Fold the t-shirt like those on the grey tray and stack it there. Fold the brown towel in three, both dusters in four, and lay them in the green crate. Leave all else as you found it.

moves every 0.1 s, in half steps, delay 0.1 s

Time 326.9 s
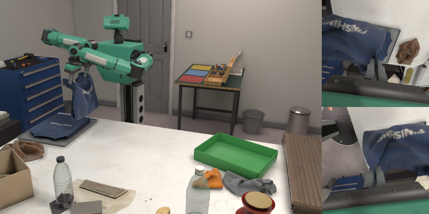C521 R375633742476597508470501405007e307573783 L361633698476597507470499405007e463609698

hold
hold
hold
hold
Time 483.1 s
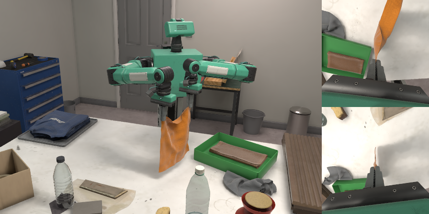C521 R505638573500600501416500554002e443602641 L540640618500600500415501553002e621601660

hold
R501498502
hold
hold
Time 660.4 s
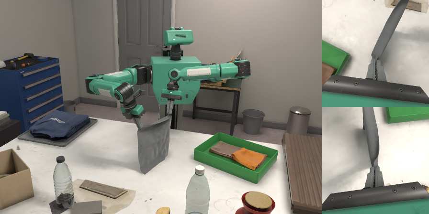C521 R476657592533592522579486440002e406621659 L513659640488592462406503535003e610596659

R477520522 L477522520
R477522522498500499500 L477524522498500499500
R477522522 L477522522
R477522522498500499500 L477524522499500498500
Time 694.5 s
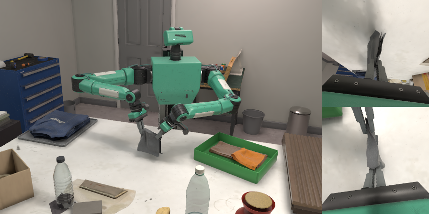C521 R478684632525596484446500416007e382627684 L498685619450581532447500415007e603645654

hold
hold
hold
hold
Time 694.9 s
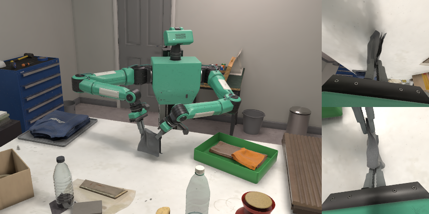C521 R478684632525596484446500416007e382627684 L498685619450581532447500415007e603645654

hold
hold
hold
R504494501 L505494504
R508490502 L508490502
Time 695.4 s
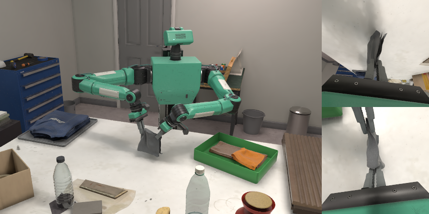C521 R478684632525596484446500416007e382627684 L499685619450581532447500415007e603645654

R511486503 L512484502
R514482502 L514482502
R514478502 L516478503500502500500
R518476501 L520476504
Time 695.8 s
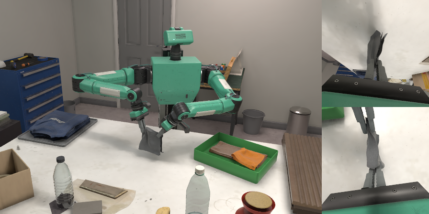C521 R481680632525596484446500416007e383626682 L501681619450580532446500416007e605643654

R522474502 L522474502
R524472503500502500500 L527472502
R527470502e520484477 L529470502
R530470503e525480474 L530470503500502500500
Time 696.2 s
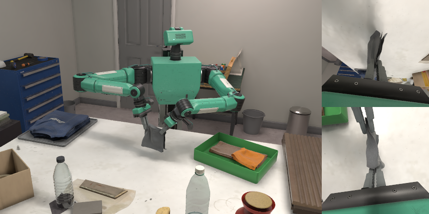C521 R485675632525596484445501416007e386623678 L506676619450581532446500416007e610640655

R535474502 L532474503
R537478503500502500500 L535478502e524488505
R537480503 L539478501500502500500
R541486504 L541484504
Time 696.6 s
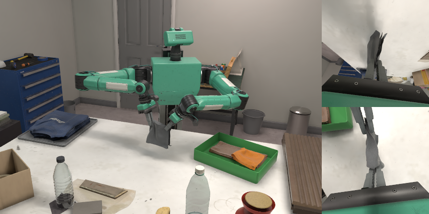C521 R492670632525596484444501417007e392619672 L513671619450581533445500416007e616638656

R543488502 L543488502
R545486503500502500500 L546488501500502500500
R547486504 L547488504
R548488502498502499500 L547488504500502500500
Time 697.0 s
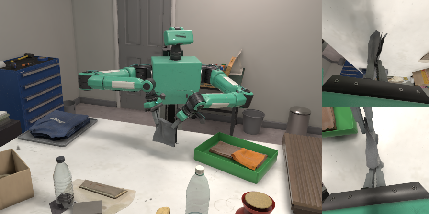C521 R502668633525596484444501417007e399617665 L522669619451581533444500417007e623637658

R549490502 L548488502
R549490504500502500500 L549490502500502500500
R551490505 L551490503
R551490503 L551492503500502500500
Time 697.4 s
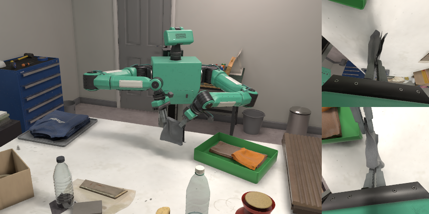C521 R512666633525596484443501418007e408616658 L533666619451580534443500418007e630637661

R551492503 L551492503
R551494503499502502500 L549494504500502500500
R549494502 L549494504
R549496504498502499500 L549494502500502500500
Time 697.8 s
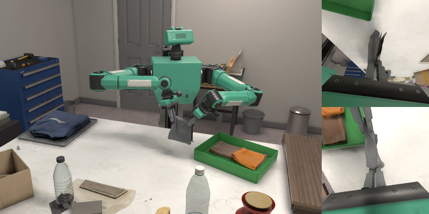C521 R524664633524596483442500419007e419614651 L544665619452580535442500418007e637637665

R549496504 L548496502
R548498502e548492481 L548498502500502500500
R548500502500502500500 L548498502
R549500504 L548498502
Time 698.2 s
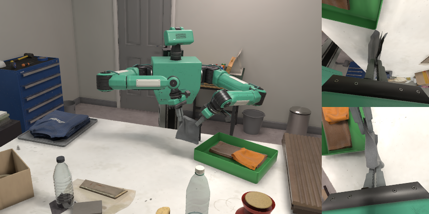C521 R535664633524596483441500419007e430613647 L555665619452580535441500419007e643637668

R551500503 L549500502501502498500e523494515
R551500503500502500500 L549502502
R549502502 L549502502500502500500
R549504502 L549502504
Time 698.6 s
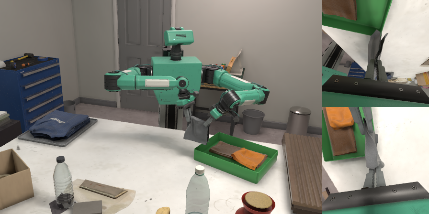C521 R546665633523596483440500420007e441612644 L566665619452580536440500420007e649637672

R549504504 L549502502
R547504504498502499500 L548504502500502500500
R546504501 L545504503
R543504502 L543504502
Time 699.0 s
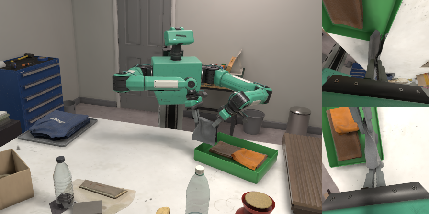C521 R557666634523596482439500421007e453613641 L577667619452580536440500420007e654637677

R539504503501502498500 L539506501499502498500
R537506503 L535506502
R533508502 L530506503
R529510502 L529510502
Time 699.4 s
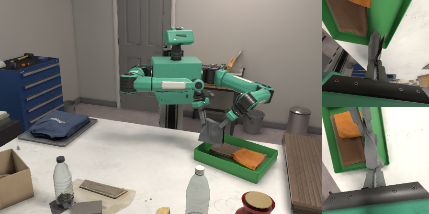C521 R567668634523596482438500421007e461614641 L586668619453581536439500421007e658638680

R524514503 L527516502
R520520502 L522520502
R518522503 L516520503
R514522502 L514520502
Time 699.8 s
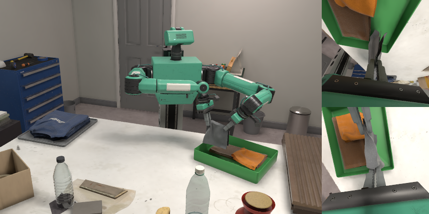C521 R572672634523596482438501421007e466617640 L592672619453581536439500421007e660639682

R510520501 L512520502
R508516502 L510516503e500502500
R506512502 L506512502
R504508501 L504508501
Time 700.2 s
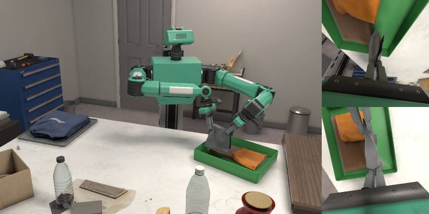C521 R575676634523596482438500421007e469619640 L595677619453581537439501421007e661640683

hold
hold
R499498504
hold
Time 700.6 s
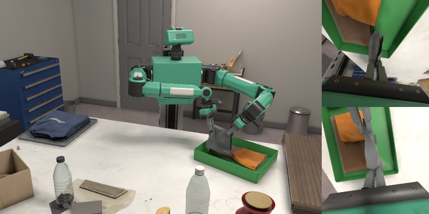C521 R576677634523596482438501421007e469619640 L595678619453581537439501421007e661641683

hold
R498498501
R496498501
R494496500 L495498503
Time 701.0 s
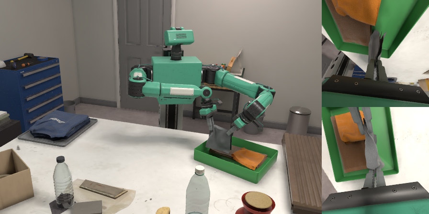C521 R576677634523596482438501421007e469619640 L595678619453581537439501421007e661641683

hold
hold
hold
hold
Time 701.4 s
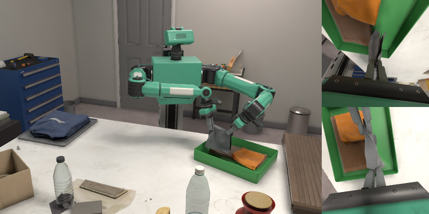C521 R575677633523596482438501421007e469619640 L595678619453581536439501421007e661641683

hold
hold
L498496501
hold
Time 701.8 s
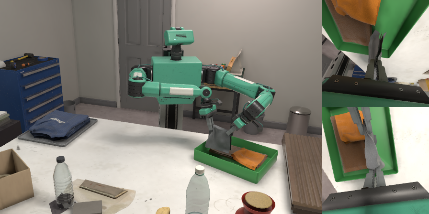C521 R575677633523596482438501421007e469619640 L595678619453581536439501421007e661641683

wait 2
R497502503 L497502503
R495508503 L497508503
R495514503 L495514503
R494516505 L495518503
